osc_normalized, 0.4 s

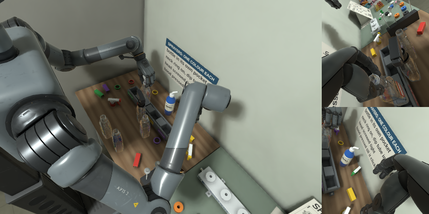R 552 -217 350, -1 0 -100, 76 65 0, 77, tips 17 0 123, 28 94 125, 6 94 125, -17 94 121. L 532 150 217, 0 -2 -100, -18 98 -2, 18, tips 18 -30 123, 25 -64 125, 6 -65 124, -14 -60 121. Base. Camera 125 -472 907, 43 48 -77, 81 -57 9

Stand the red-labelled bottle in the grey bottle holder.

[0.000, 0.000, 0.000, 0.000, 0.000, 0.000, -0.61, 0.000, 0.000, 0.000, 0.000, 0.000, 0.000, 0.000, 0.000, 0.000, 0.000, 0.000, 0.000, -0.002, -0.003, -0.057, 0.000, 0.000, 0.000, 0.93, -0.010, 0.001, -0.005, 0.000, 0.000, 0.000, 0.000, 0.000, 0.000, 0.000, 0.000, 0.000, 0.000, 0.000, 0.000]
